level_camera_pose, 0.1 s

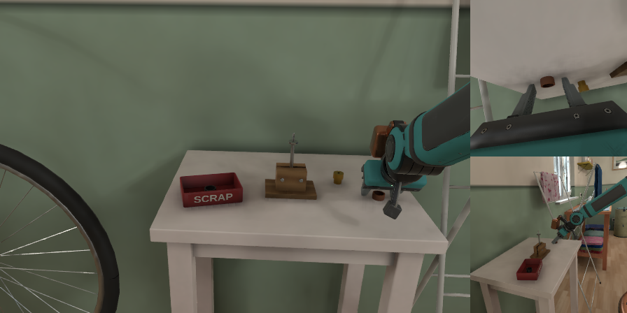R 323 396 771, 6 71 70, -100 0 9, 52. Camera 1214, 0 38 93, 100 -1 0
R581599443506571570400500509052

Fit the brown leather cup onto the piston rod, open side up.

R581599443506571570400500509020
